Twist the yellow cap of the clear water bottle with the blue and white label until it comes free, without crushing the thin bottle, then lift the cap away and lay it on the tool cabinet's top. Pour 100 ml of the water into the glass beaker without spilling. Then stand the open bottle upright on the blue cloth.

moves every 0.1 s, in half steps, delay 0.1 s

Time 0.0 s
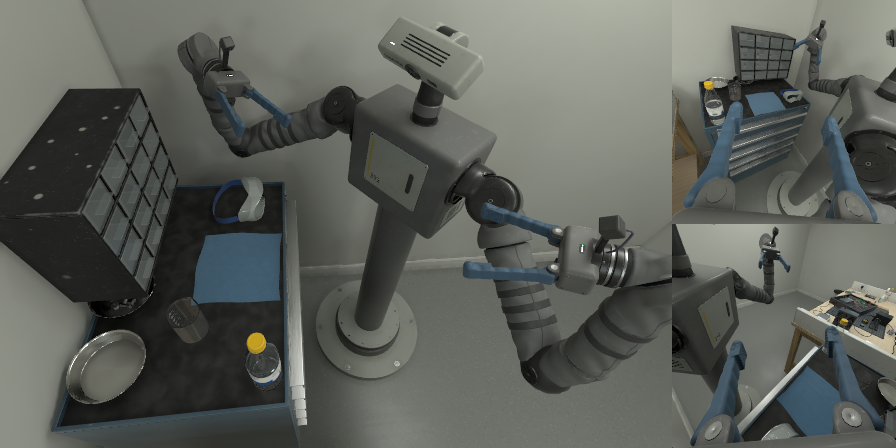C550 R468612420567528431438471428124e434674487 L565610343415527545546497589124e620676309

hold
R500500496503500501500 L497502499
R502500489505500502495 L492506495
R503502473510502505500 L481514490499496498500
R507504455517504506491 L470524483499494496496
R510504435526506507500 L457536475498492494500
R512506417534506511494 L443546468498492494500
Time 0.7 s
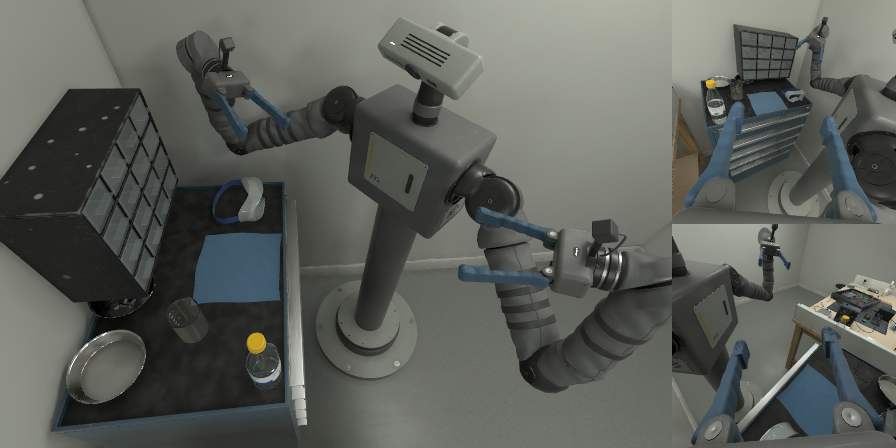C550 R469613415565534433438474426113e431668485 L561613341414528543544497590120e620679310

R511506404537508514500e464406439 L432556459497490492500
R511506398540510515494e469400422 L424560456495486493496
R512506395540514517500 L421564453495486491500
R514506393540514517494 L419566453495484491497e498526518
R514508393539516518500 L418566451497486491500
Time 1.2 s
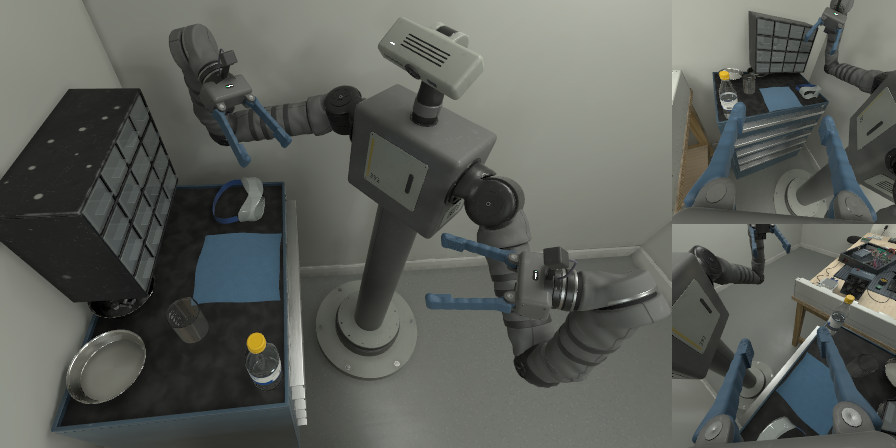C550 R471614394557559443435489425096e424646469 L546625332413534536537497593113e622685314

R512508393539516518494 L417566454497484492500
R512508393537516518500 L417566454497484492500
R510508394537518520494 L417566454495484493496
R510508394537518520500 L417566454495486491500e485514506
R510510394536518523494 L417564454495486491497e477512502
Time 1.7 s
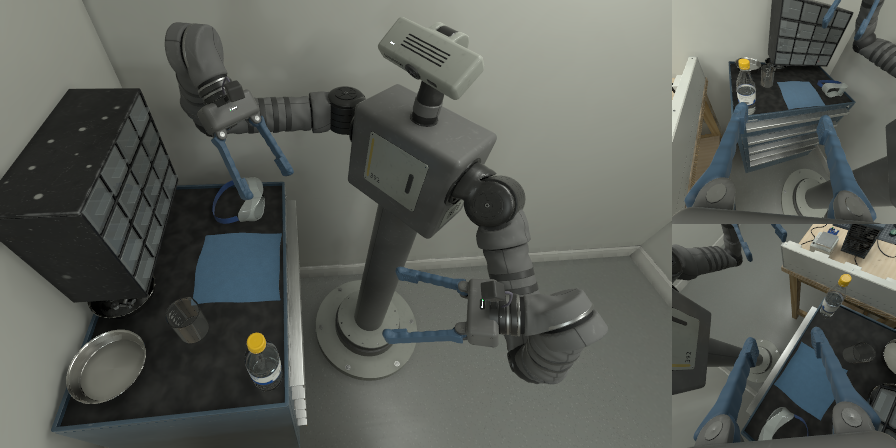C550 R474616372542580458428501431083e428624449 L529639323412540526527497596109e620688317

R510510394534520524500 L416564457495486491500e473512502
R508512395534520524494 L416564457495484491500e471510502
R508514395532520524500 L416564458495484493500
R505516394532520524494 L415564459497484492496
R504520394531520525500 L416562463497486492500
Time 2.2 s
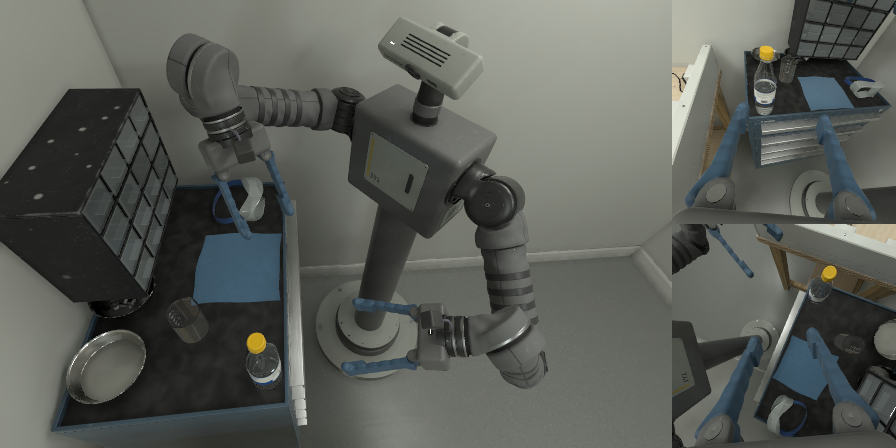C550 R476618350523595477419506442066e443602428 L511653313413547516518499598102e614691317

R500522397531520525496 L417560467495488493500
R496526408527520526500 L425552475e455516506
R493530424522516524500 L435544481
R491528446516512520500 L452532490
R489524466511508513500 L466520495500498500500
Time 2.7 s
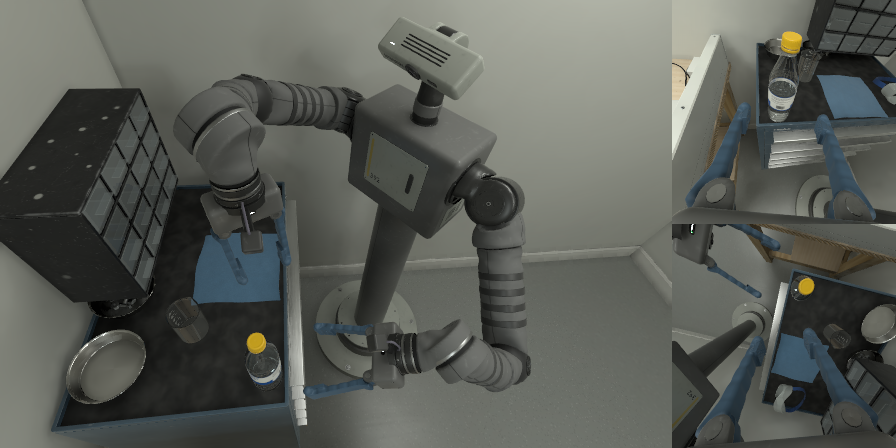C550 R475623332506600495411503454061e464592411 L496664308414550510512500599102e606692317

R493516481505506509500 L480510499
hold
hold
hold
R499500498500504500500 L500502500
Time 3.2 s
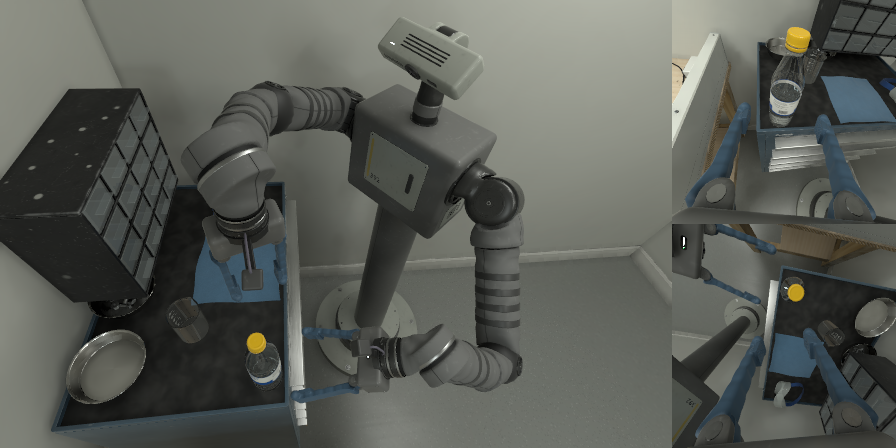C550 R474626327500600500409500458061e473591405 L491666307414550510511500599102e603694318

R499500498500528500500 L498504501
R500500500500558500500 L494506500
R502500499500590500500 L488510502
R500500500499610498500 L480516503
R500500500499620498500 L472522504
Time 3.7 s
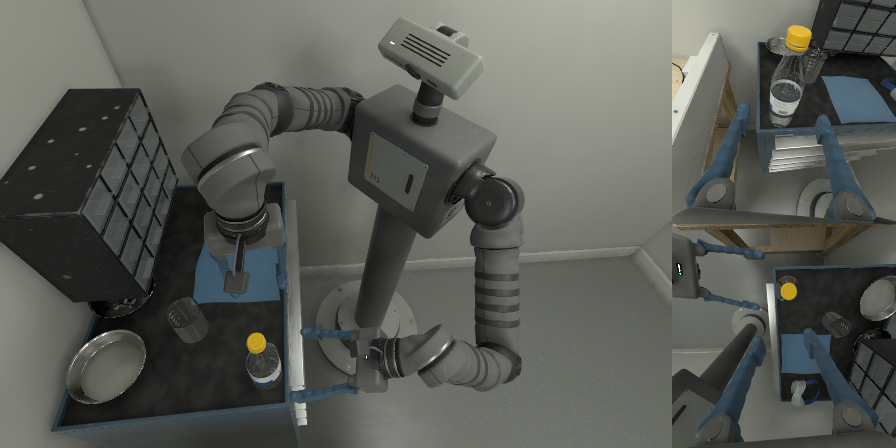C550 R474626327500600500400500492061e473592404 L490668307414550510511500599102e603694318

R500500500500624500500 L465528504
R500502500500626500500 L459532504
R502500499500626500500 L453536505500500500492
R500500500500626500500e499498503 L449538506
R500500500500626500500 L449536506500500500487
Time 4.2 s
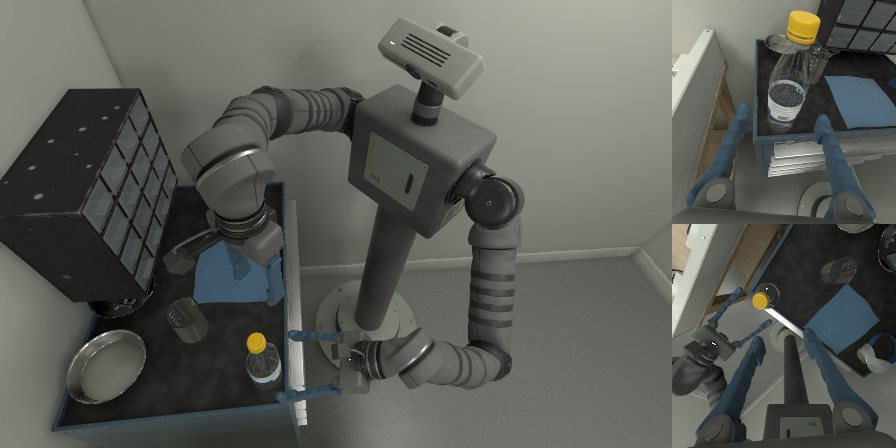C550 R474626327500600500426500567061e472594404 L483673308414550510511500599102e599696320

R500500500500626500500 L453534507e465518520
R500500500500626500500e500498500 L457528505500500500486
R500500500500626500500e501496502 L463524505
R500500500500626500500e501496502 L470518505
R500500500500626500500 L479514501
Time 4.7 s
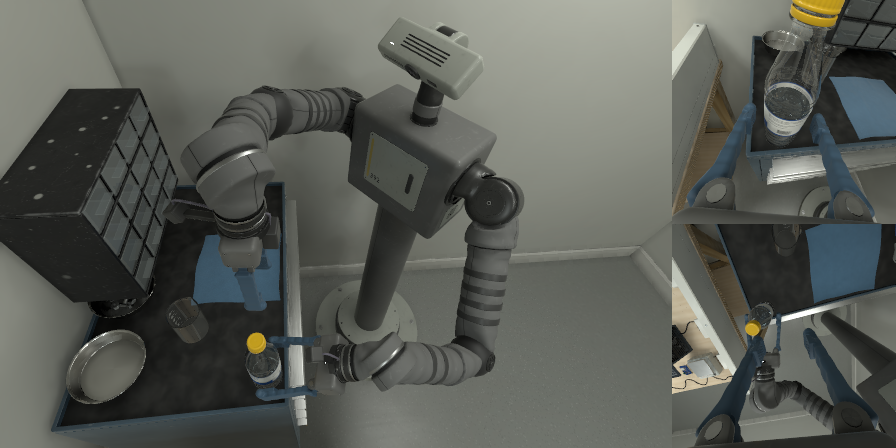C550 R474626327500600500519500598061e473593404 L472681310414550510512500599087e590700324

R500500500500624500500 L483508500
R500500500500614500500e498500501 L489506500
R500500500500598500500
R500500500500564500500 L498502501
hold
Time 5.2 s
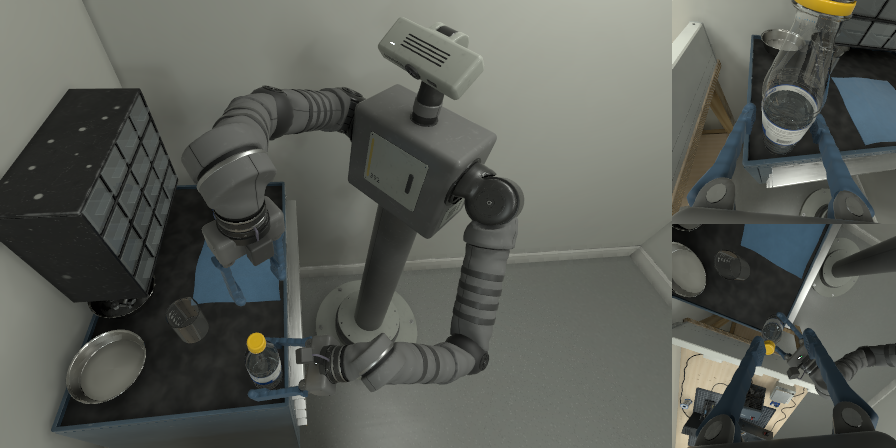C550 R474626327500600500585500552061e473593404 L470682310414550510512500599087e589700324

R500500500500510500500
L500500500500498500467
hold
hold
hold
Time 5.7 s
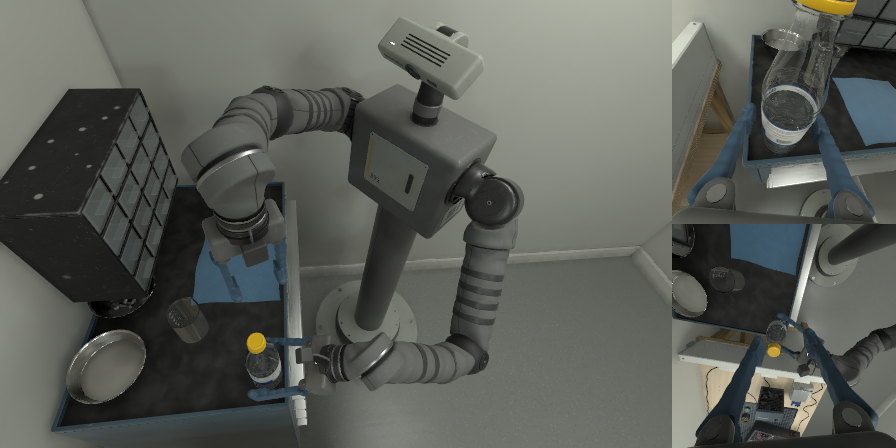C550 R474626327500600500589500545061e473593404 L470682310414550509511500599078e589700324

hold
hold
R500500500500506500500 L500498500
R500500500500532500500 L499490503
R500500500500564500500e499498503 L499480509500500500497
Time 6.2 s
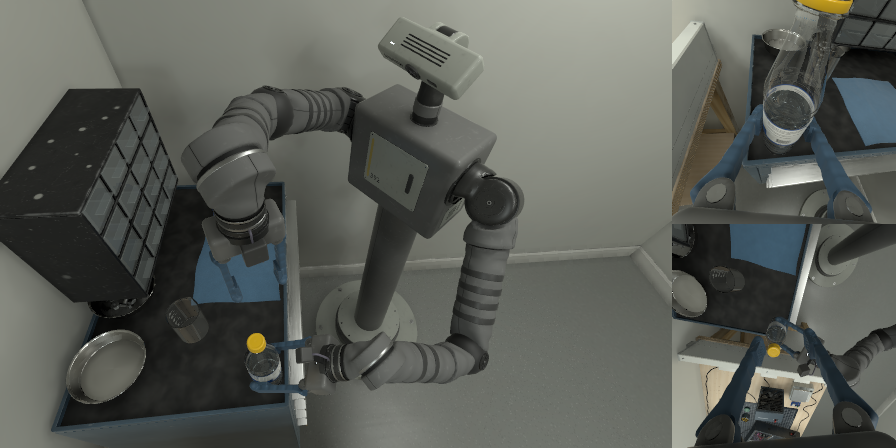C550 R474626327500600500590500543061e473593404 L470682310414550509511500599056e589700324

R500500500500598500500e499496503 L501470532
R500500500500618500500e499496503 L503466554
R500500500500620500500 L502470576
R500502500500606500494 L503478582
R500510500500572500500 L502488570501502502500e501504504
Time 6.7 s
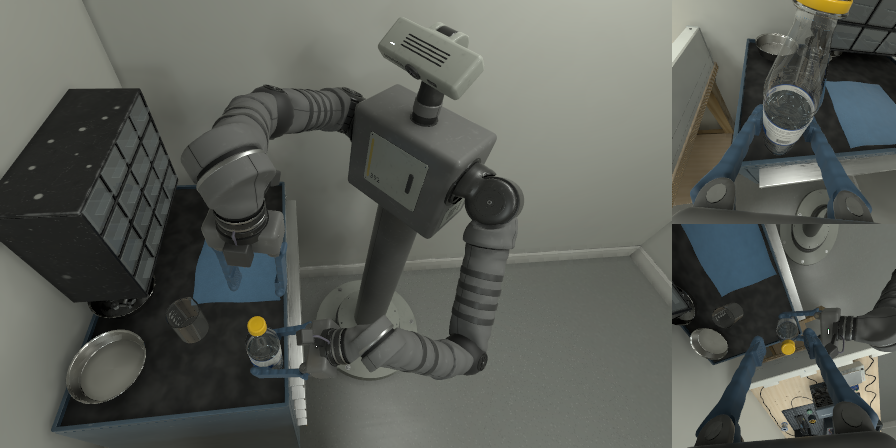C550 R474626327500600500596500472061e473593404 L470677319414551509510500599056e587700324

R498518501 L502496551
R498518501 L502498527
hold
hold
hold
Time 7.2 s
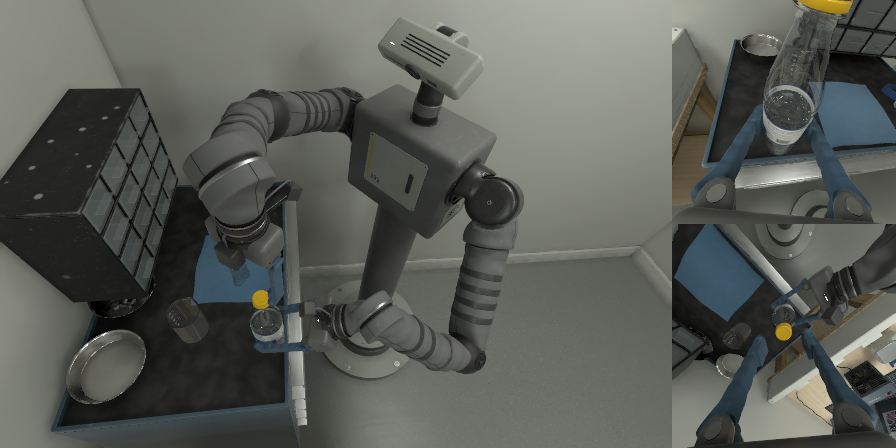C550 R474629327500600500587500450055e471595404 L470676327414550510511500599055e587700325

hold
hold
hold
R500506500 L500500500500500500493
R500516500500500500494
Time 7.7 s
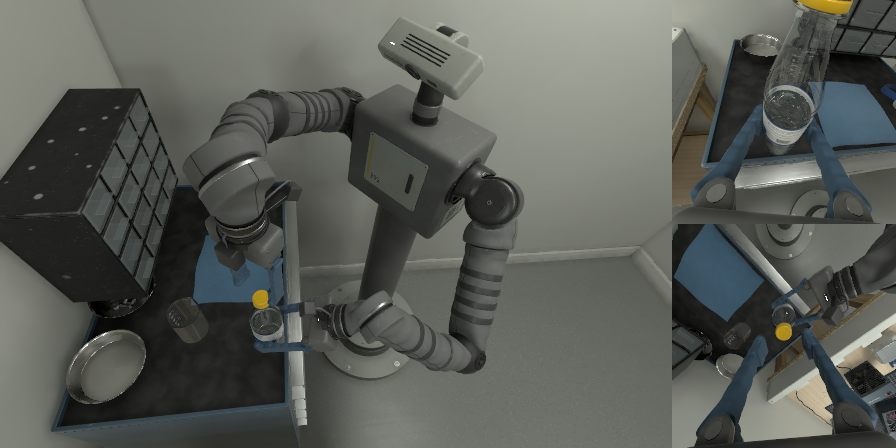C550 R473629327500600500587500451055e471595404 L470676327414550510511500599055e587700325

R500530500
R500540500500500500492
R501544502
R501540502499500498492
R500530500
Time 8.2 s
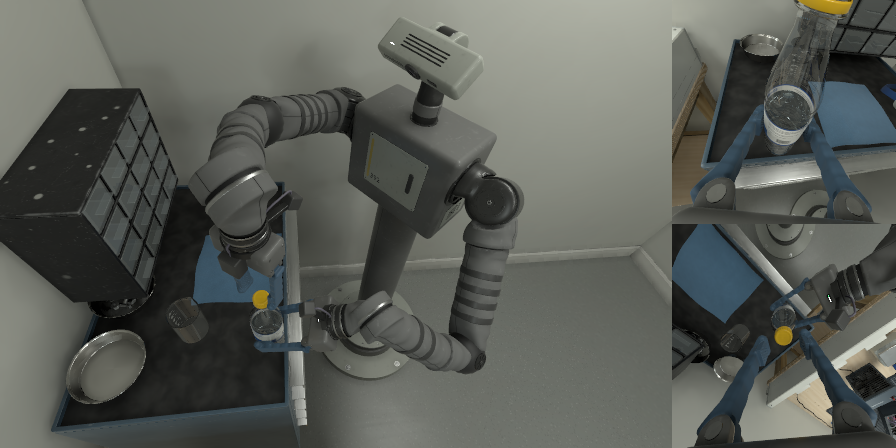C550 R473636327500600500587501451046e466601405 L470676327414550510511500599053e587700325

R500518500 L500498500500500500506
R502508499500500500500
hold
R500500500
R500500500500500500478
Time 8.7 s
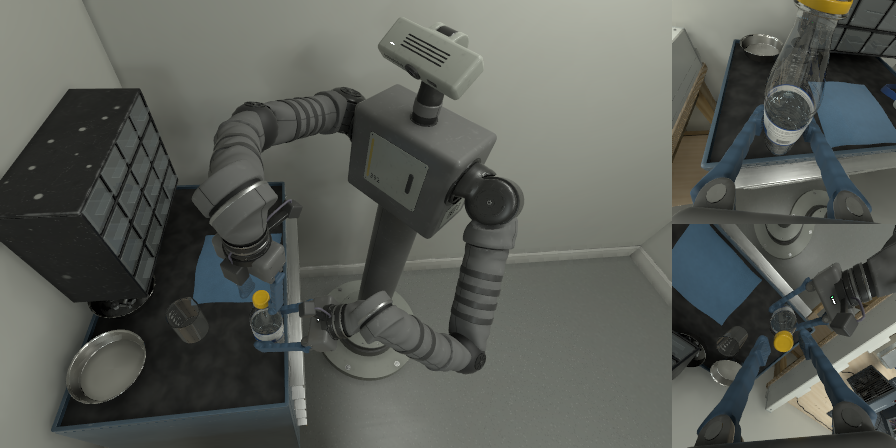C550 R474639327500600500587500450046e464602405 L470676327414550510511500599053e587700325

hold
hold
hold
hold
hold
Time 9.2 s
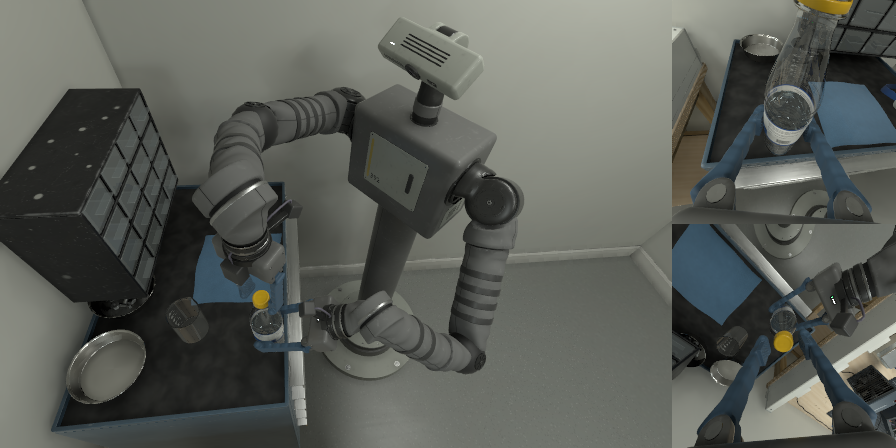C550 R474639327500600500587500450031e464602405 L470676327414550510511500599053e587700325

hold
hold
R500500500500498500500
R500500500500486500490
R500500500500472500500
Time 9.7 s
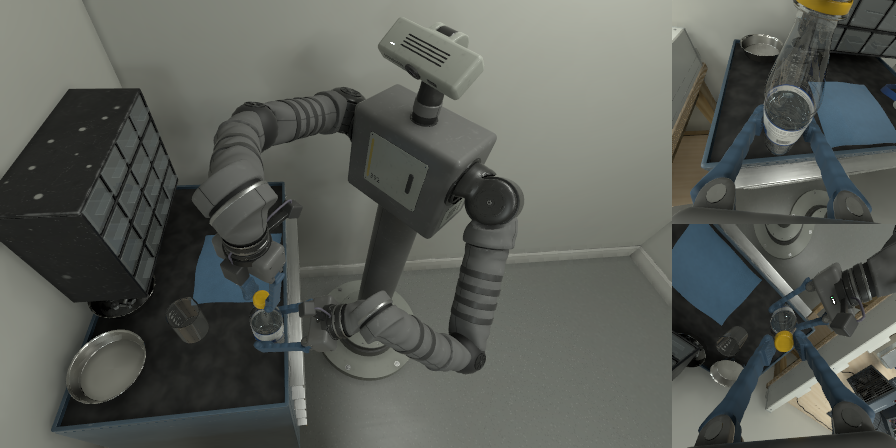C550 R474639327500600500587500451030e464602405 L470676327414550510511500599053e587700325

R500500500500452500500
R500500500499434503500
R498498501499414503500 L503498501500504500500
R498498501499396503500 L503498501
R498498501499380503500
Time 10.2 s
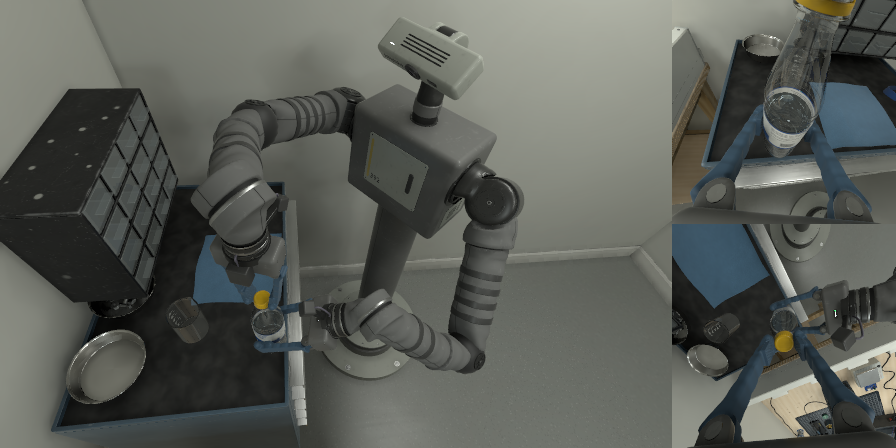C550 R474639327501600500599499489029e464601406 L470676327414550508509500600053e587700325

R497500499499370503500
R497498499499368503500
R497500499499368503500
R497498499497368503500
R498498501497368503500e500492504
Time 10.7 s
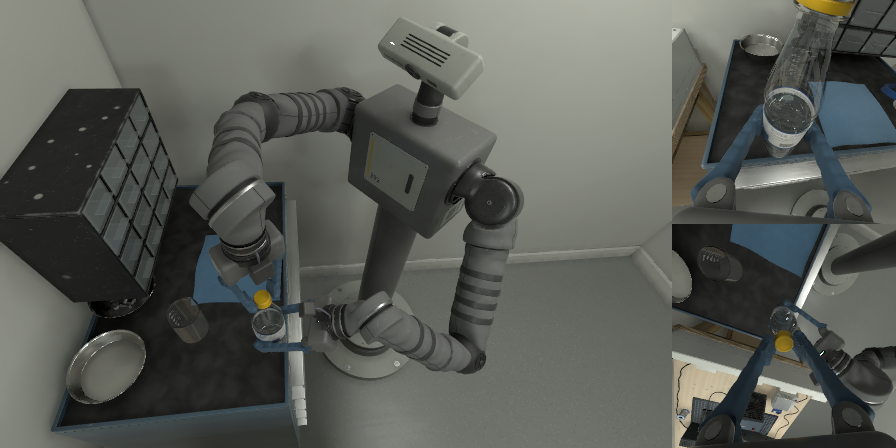C550 R474639327501600501567499574029e466597407 L470676327414550510511500599053e587700325

R498498501497368503500
R499500498499368503500
R499500498499368503500
R499500498499368503500
R500498500498366501500
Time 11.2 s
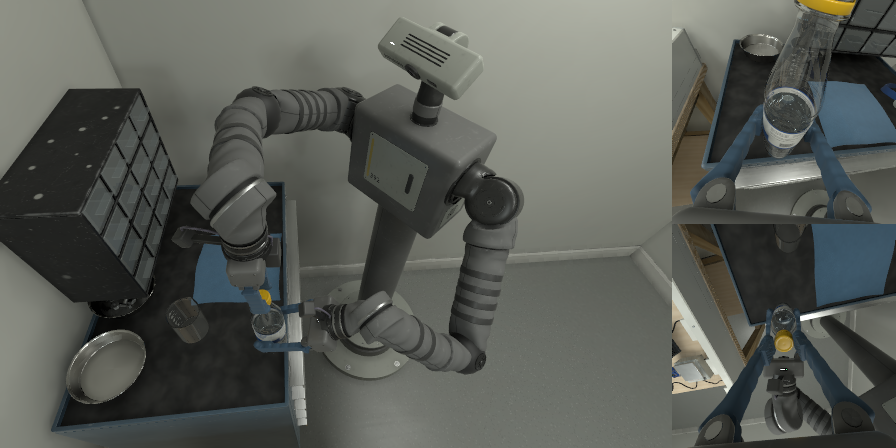C550 R474639327501600501486499599029e466595407 L470676327414550510511500599053e587700325

R500498500498366501500
R500498500498368501500
R500500500500368500500
R500500500500368500500
R500500500500368500500
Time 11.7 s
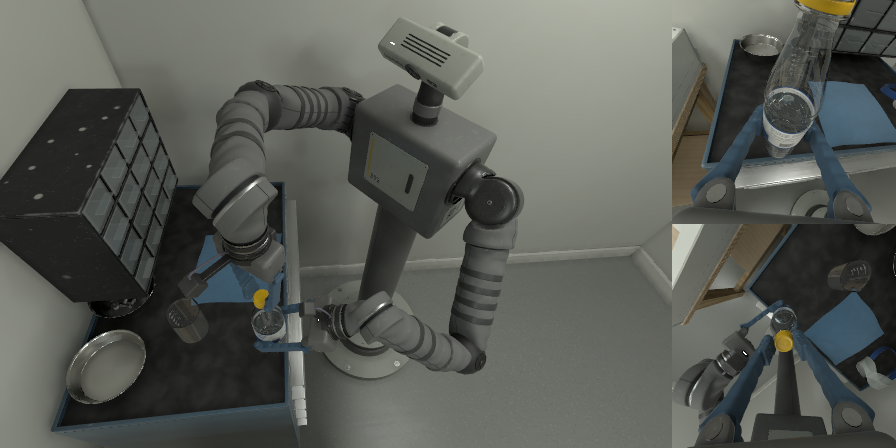C550 R474639327500600500406500535029e467592408 L470676327414550510511499599053e587700325

R500500500500368500500
R500500500500368500500 L500498500498500501500
R500500500501368502500e504498499
R501500502501366502500
R501500502501366502500
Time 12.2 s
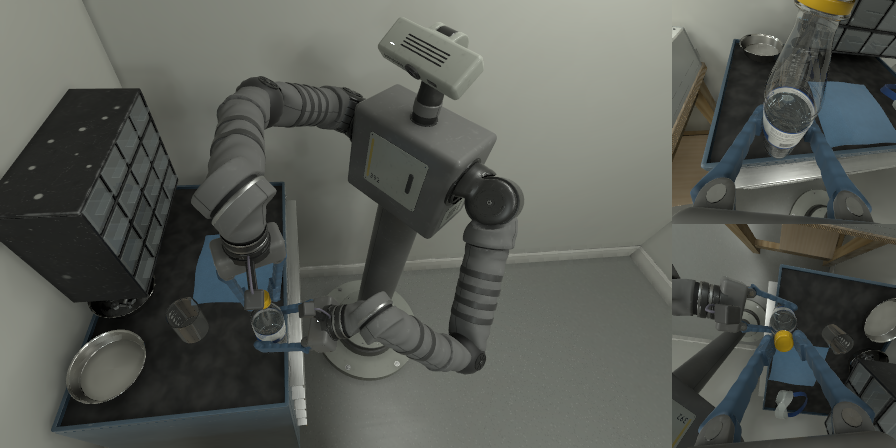C550 R474638327500600499418500443029e467591409 L470676327414550510511499599053e587700325

R498500501503368501500
R500500500503368501500
R500500500503370501500
R500500500501382502500
R500498500500402500500
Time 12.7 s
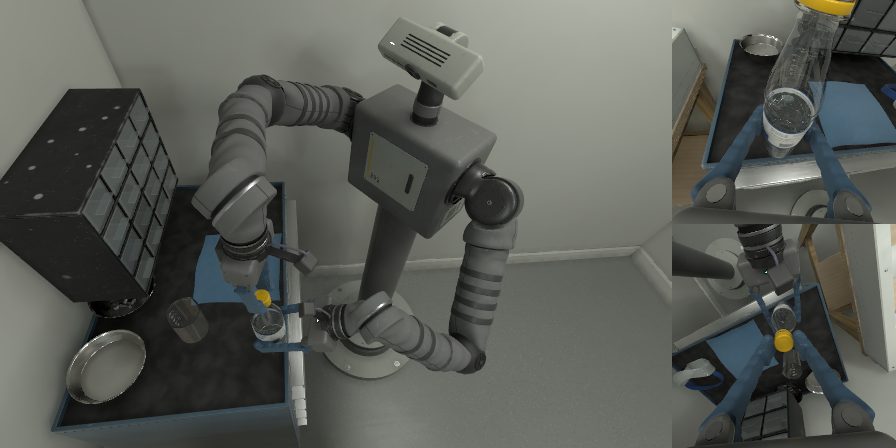C550 R474638327500600500501500400029e469590409 L470676327414550510511500599053e587700325

R500496500500438500500
R500492500500468500500
hold
hold
hold
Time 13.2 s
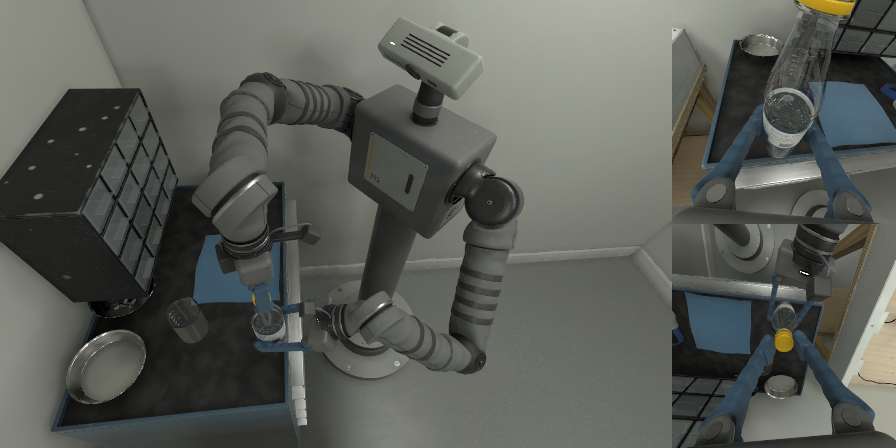C550 R473637327500600500537500407029e469589409 L470676327414550510511500599053e587700325

hold
R500496500
R497490503
R487480511
R470474522
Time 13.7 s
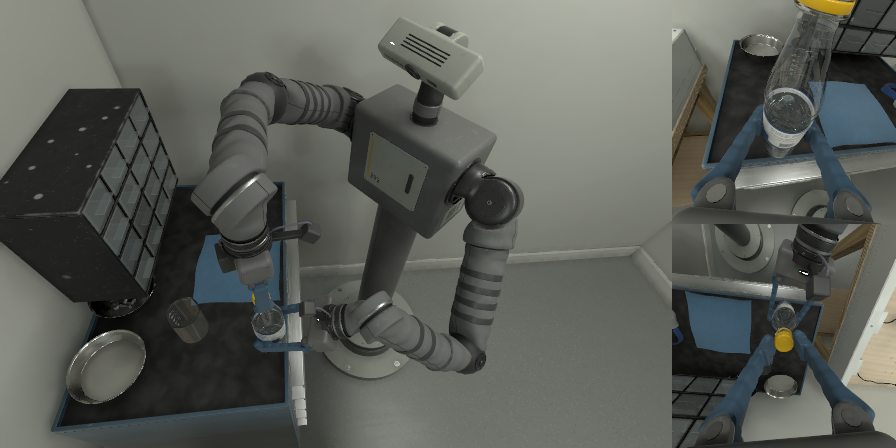C550 R473636327500600500536500407029e470588409 L470676327414550510511500599053e587700325

R443484542
R419504558
R409538566
R415568564
R431596551e414552555
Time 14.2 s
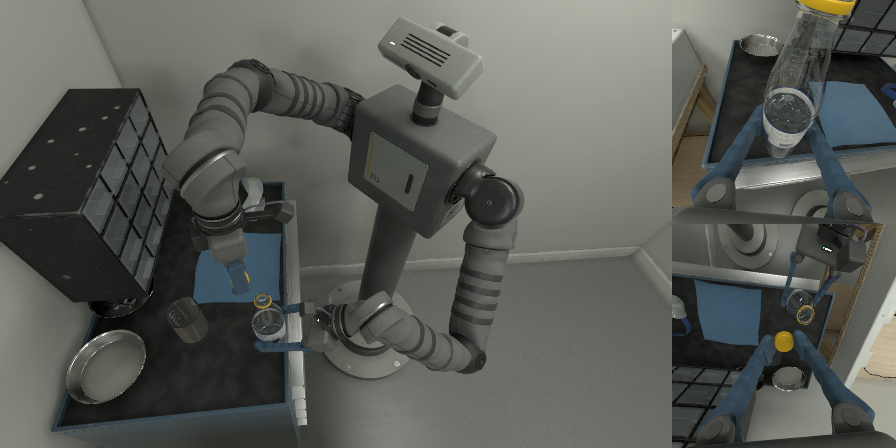C550 R459637337500600500536500407029e456588421 L470676327414550510512500599053e587700325

R449612540
R463624527
R475630518
R485632512
R490634508
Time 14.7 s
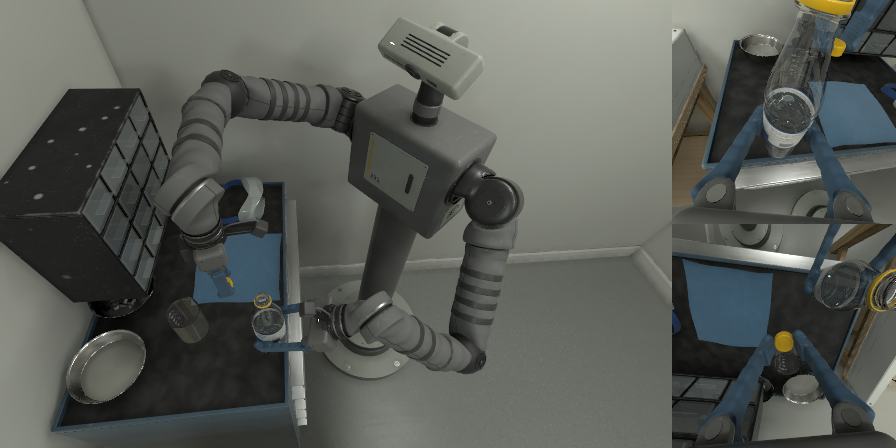C550 R450662344500600500536500407029e443602428 L470676327414550510511500599053e587700325

R495634504
R497630503
R498614501
R500592500
R502562499
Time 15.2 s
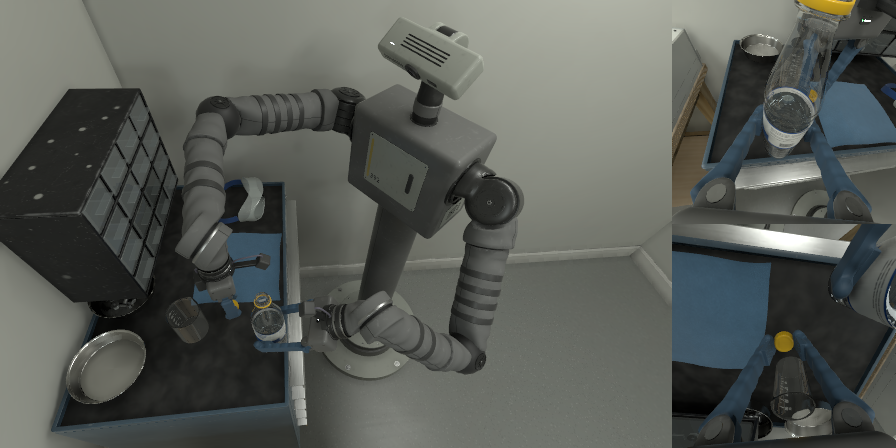C550 R449689345500600500536500407029e438617427 L470676327414550510511500599053e587700325

R502540499
R501522502
R500512500
hold
R500502500
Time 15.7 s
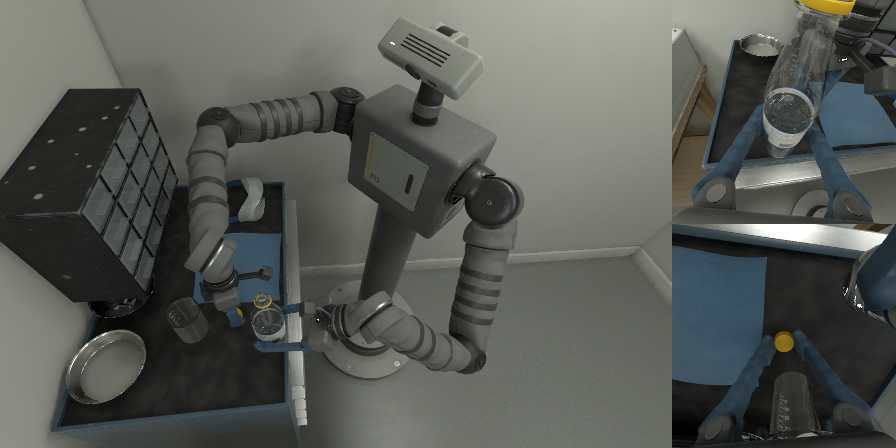C550 R449696345500600500536500407029e438620427 L470676327414550510511500599053e587700325

hold
hold
R500502500500500500521
hold
hold
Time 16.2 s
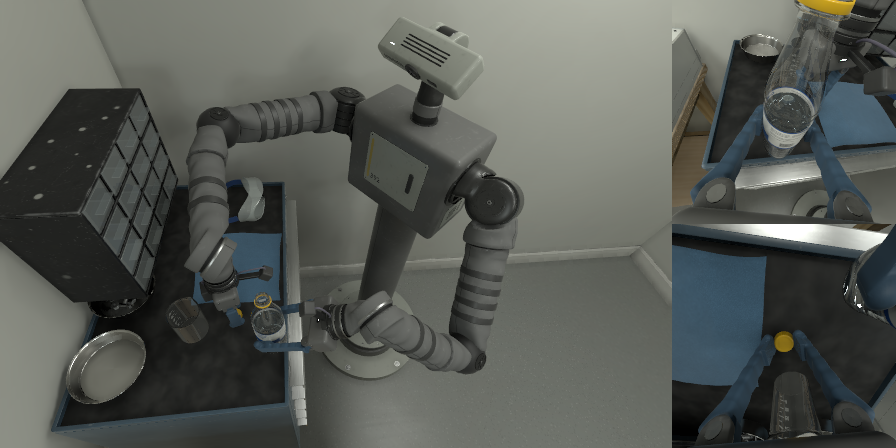C550 R449696345500600500536500407029e438620427 L470676327414550510511500599053e587700325

hold
hold
hold
R500494500
R500486500
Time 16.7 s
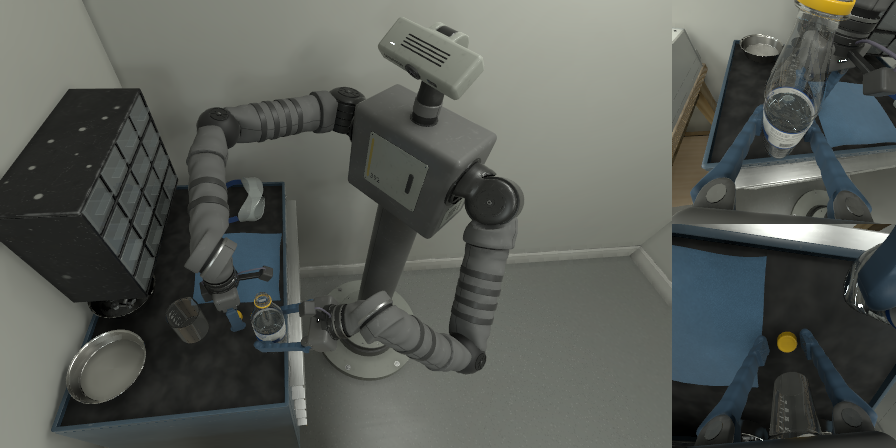C550 R449697345500600500536500407051e438620427 L470676327414550510511500599053e587700325

R501466502
R499444503
R497418503 L501498502501500497500
R496396506 L501494502505500496500
R495380508 L498486505510500492500
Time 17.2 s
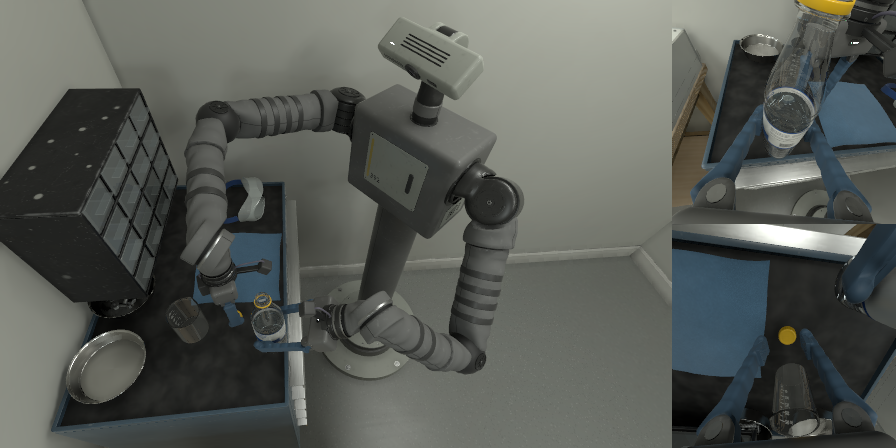C550 R448686345500600500536500407051e439612428 L470676327414550510511500599053e587700324

R494370513498502501500e511434519 L494480513517502489500
R492368518491506505500 L487474524524504485500e467458468
R488368519483512511500 L483476534531506480500e457450465
R485368523474518516503 L477478543534508477500
R482370526468520518500 L475482548536508476500
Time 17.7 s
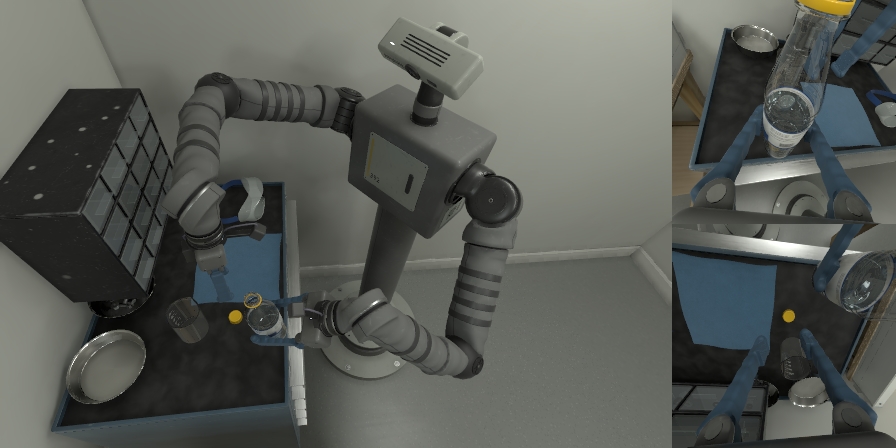C550 R447659348496600493533495406051e439598437 L468672332420556520513483598053e579692318

R481370528466522517507 L474486552538508475500
R479370531465520515500 L474488552538506475500
R478370534465520515505 L473490553537508473500
R476372539464520513500 L473490553537508473500
R475374541464520513504 L473492553538508475500
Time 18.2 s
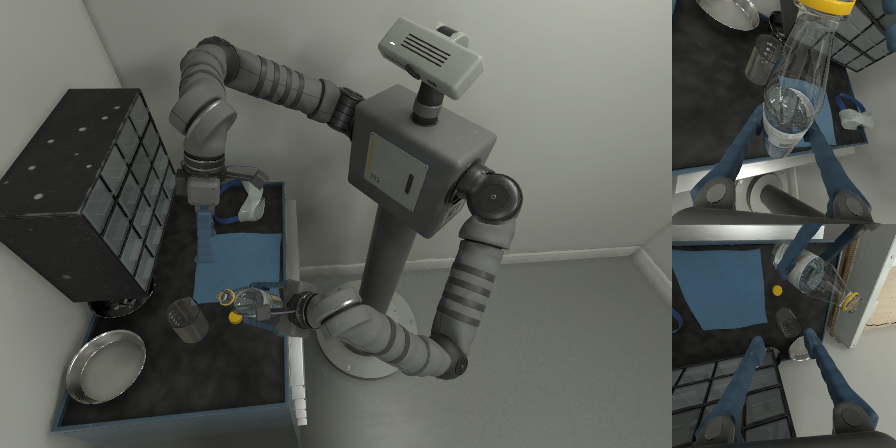C550 R442631355481594470520474405063e438588456 L462670342433562541512454588053e566685318

R473374542462518512500 L473494553538506475500
R474374544462518512505 L473496553538506475500e442492528
R471376547462518512500 L473496553540506475500e442494532
R471376549461518510504 L472496551538506475500
R471378549463516509500 L472498551538506475500
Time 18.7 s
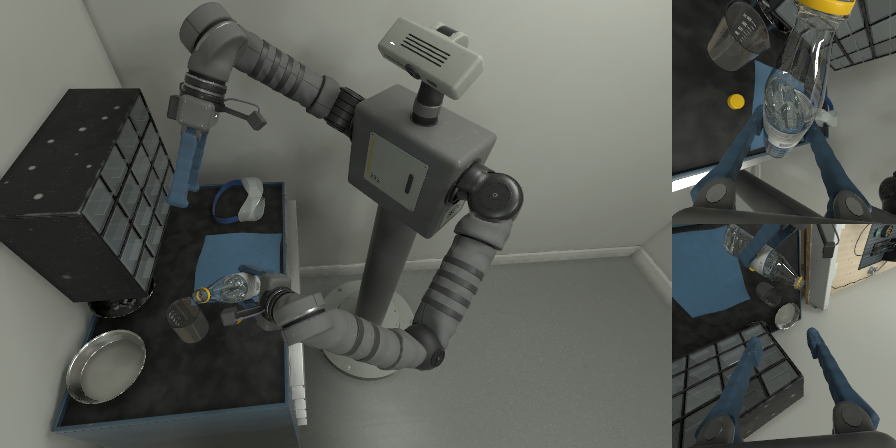C550 R436604364468580449510450414076e438584473 L456669354447558562506429571053e554683324

R472386546464514507503 L472502551537506473500
R475404543469512507500 L473504553538508475500
R480424533474510505500 L475506548536506476500
R486448525482506504500 L479508540531506480500
R492468514490504502500 L485510529524504485500
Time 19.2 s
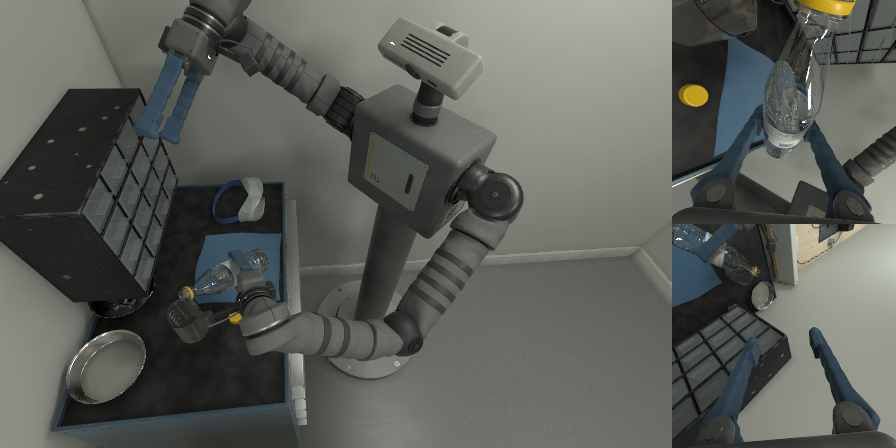C550 R431583373458564436506431428079e439584485 L450669364460547579494413548053e545682331

L491512516517502489500
L496508508510502492500
R500498500498500501500 L499506503
hold
L500500500500500500500
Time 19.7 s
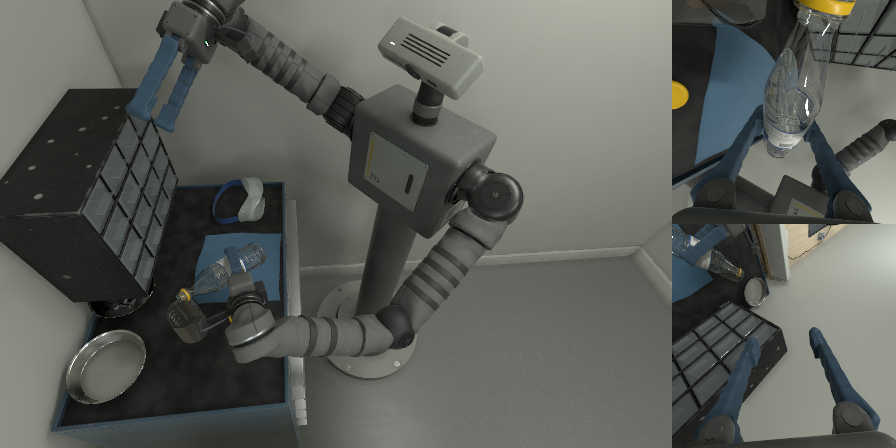C550 R430580374457562434505429430079e439584486 L448671368465541584489409539053e543683333

hold
hold
hold
hold
hold
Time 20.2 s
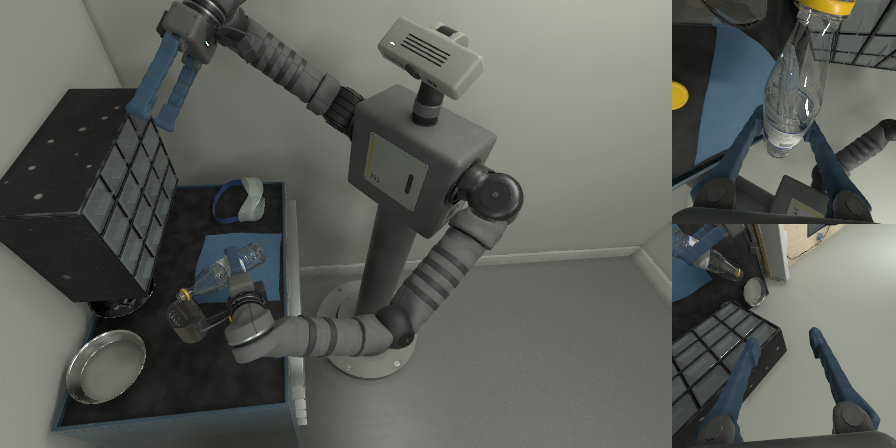C550 R430580374457561434506429430079e439584486 L448671368465541584489409539053e543683333

hold
hold
hold
L500500500503500497500
L503502501507500495500
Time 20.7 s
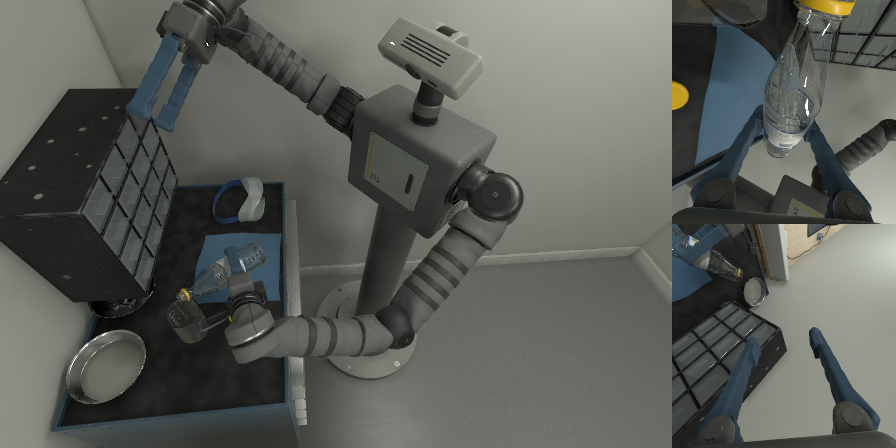C550 R430580374457561434506429430079e439584486 L448672368465541584489409539053e543683333

L503504501508500493500
L503504503510500492500
L501502504510500492500
L501500502510500492500e493504511
L501496502508500493500
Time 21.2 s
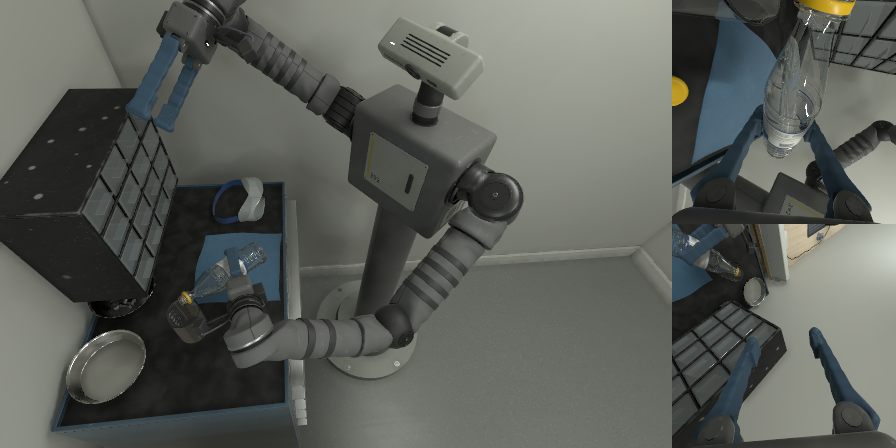C550 R430580374457561434506429430079e439584486 L449672368467537587484407533053e542683334

L500492500508500493500
L501488502506500493500
L502488499506500493500
L502488499505500496500
L500488500505500496500
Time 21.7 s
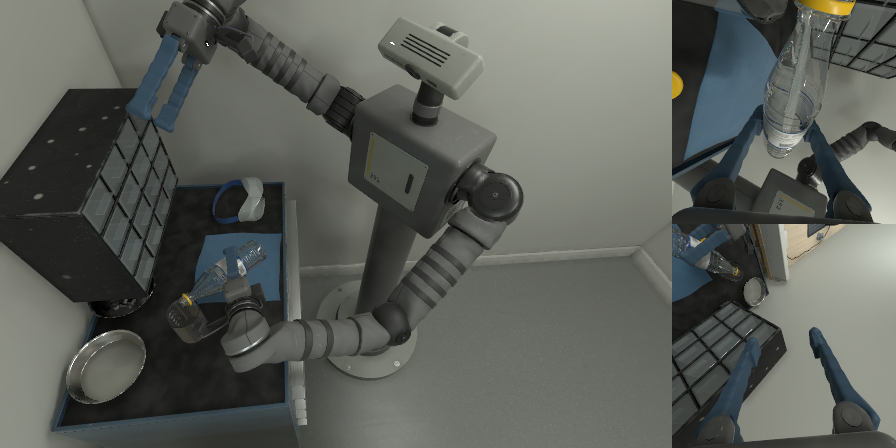C550 R430580374457561434506429430079e439584486 L449671368469534589479406528053e541683335

L500488500505500496500
L500490500505500496500
L500492500503500497500
L500494500503500497500
hold
